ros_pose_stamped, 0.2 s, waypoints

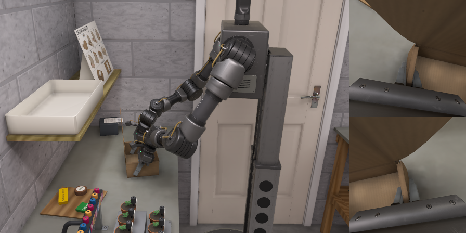R 568 -107 22, 42 14 -90, 31 -95 0, 9. L 496 111 27, 44 14 -89, 31 -95 0, 9. Camera 142 1475 871, 11 -92 -37, -99 -12 1
right_pose: {position: {x: 0.5681, y: -0.1072, z: 0.0219}, orientation: {x: -0.961, y: -0.154, z: -0.226, w: 0.037}}
right_gripper: {position: 0.0092}
left_pose: {position: {x: 0.4959, y: 0.1114, z: 0.0269}, orientation: {x: -0.959, y: -0.154, z: -0.234, w: 0.037}}
left_gripper: {position: 0.0092}

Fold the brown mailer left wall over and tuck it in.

right_pose: {position: {x: 0.5679, y: -0.1083, z: 0.0141}, orientation: {x: -0.960, y: -0.158, z: -0.229, w: 0.038}}
right_gripper: {position: 0.0000}
left_pose: {position: {x: 0.4989, y: 0.1113, z: 0.0043}, orientation: {x: -0.960, y: -0.154, z: -0.232, w: 0.037}}
left_gripper: {position: 0.0005}
